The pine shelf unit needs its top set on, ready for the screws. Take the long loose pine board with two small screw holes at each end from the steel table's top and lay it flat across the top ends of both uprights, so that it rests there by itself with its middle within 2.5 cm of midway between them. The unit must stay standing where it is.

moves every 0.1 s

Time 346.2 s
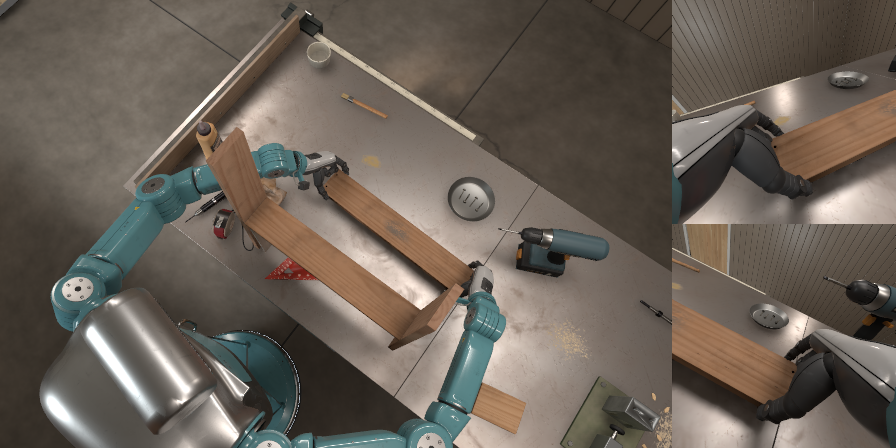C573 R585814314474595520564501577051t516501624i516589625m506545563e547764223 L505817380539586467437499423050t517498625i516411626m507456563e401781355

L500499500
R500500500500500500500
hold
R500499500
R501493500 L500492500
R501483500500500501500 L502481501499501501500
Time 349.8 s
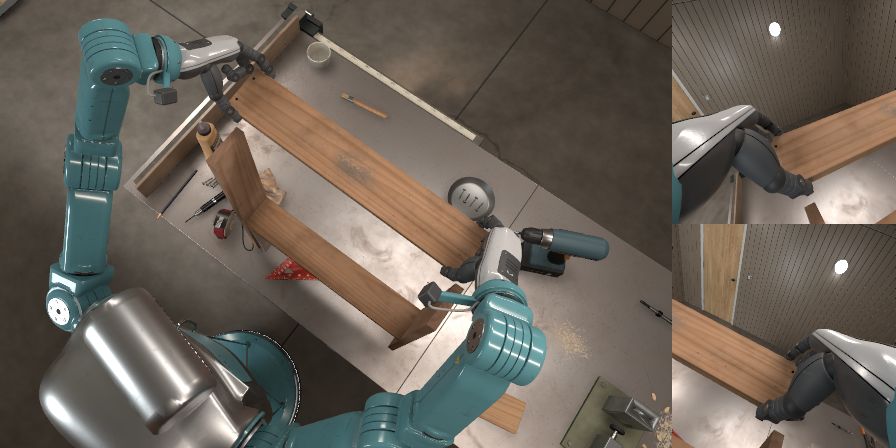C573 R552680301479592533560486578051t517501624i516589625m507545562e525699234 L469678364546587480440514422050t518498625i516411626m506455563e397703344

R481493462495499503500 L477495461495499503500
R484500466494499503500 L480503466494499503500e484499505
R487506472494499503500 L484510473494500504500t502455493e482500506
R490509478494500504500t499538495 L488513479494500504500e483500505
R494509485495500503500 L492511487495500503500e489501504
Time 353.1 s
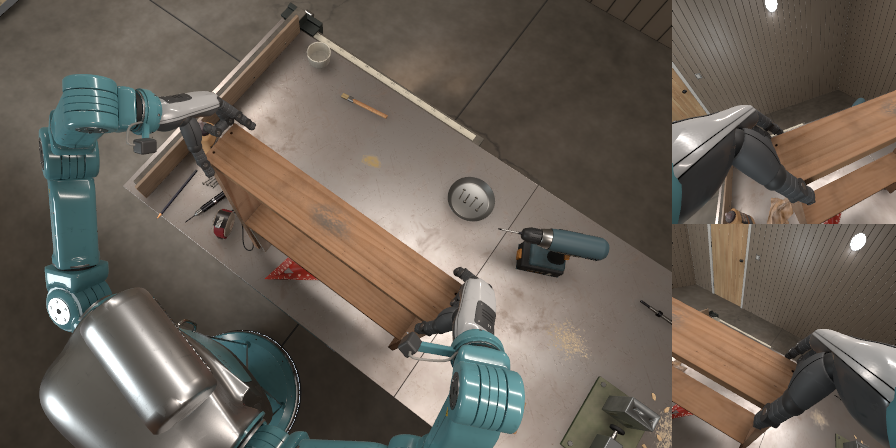C573 R544688282472594520559500580064t515493624i515601625m507544572e533706219 L459688345540587470440500420064t516507624i515399625m506457572e384706350

R500489500 L500488500m500500502
R500482501501500500500 L501480500
R497475502503500500500 L501472499501500498500
R492469505507500500500 L500464497502500493500
R489468505509500500500 L498463496502500491500
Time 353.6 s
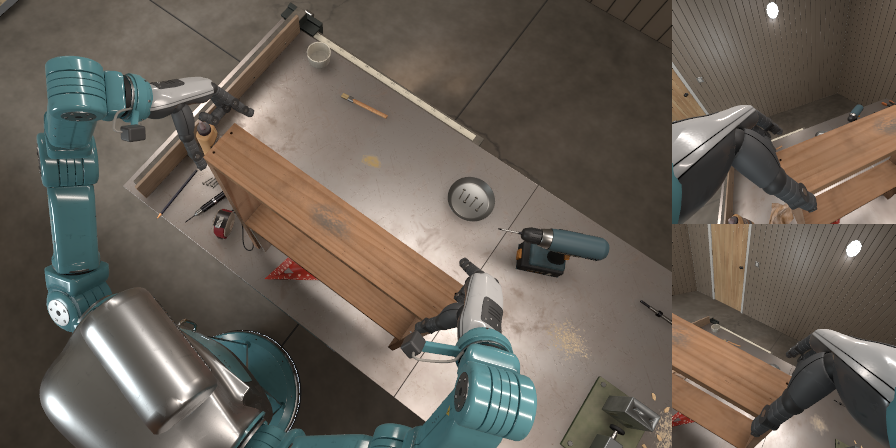C573 R542678283472593525559496580071t515488623i515604624m507544574e526698224 L460676345544585471440503420070t515512623i516398625m506457574e387699343

R489471501508500499500 L497467496502499492500
R493480498505500499500 L499478497501499495500
R497491499 L500490499
hold
L500500501
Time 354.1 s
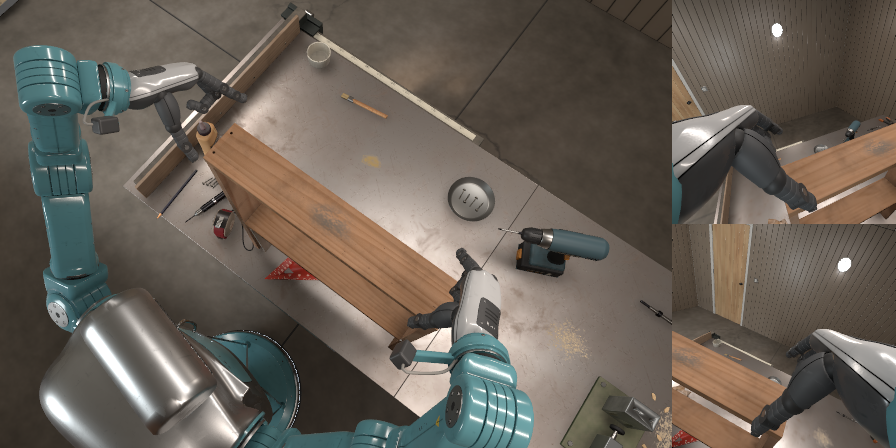C573 R539669284472591532559490580071t515488623i515604624m507544574e520693226 L459666344550582473441509420070t515512623i516398625m506457574e388695338

R500500500
hold
hold
hold
hold
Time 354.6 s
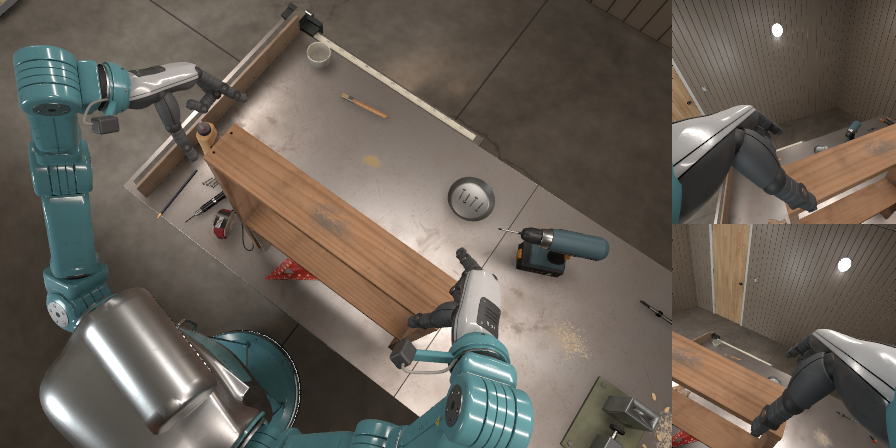C573 R539669284472591532559490580071t515488623i515604624m507544574e520693226 L459666344550582473441509419070t515512623i516397625m506457574e388695338

hold
hold
hold
hold
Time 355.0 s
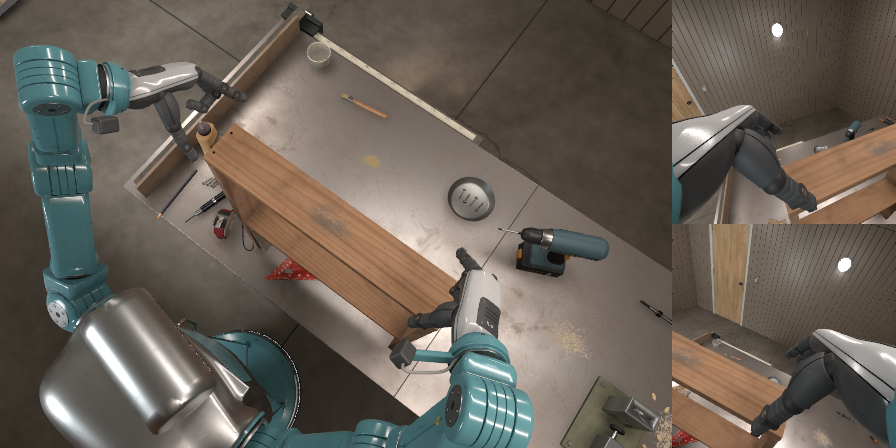C573 R539669284472591532559490580071t515488623i515604624m507544574e520693226 L459666344550582473441509419070t515512623i516397625m506457574e388695338

hold
hold
hold
hold
hold
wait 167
done
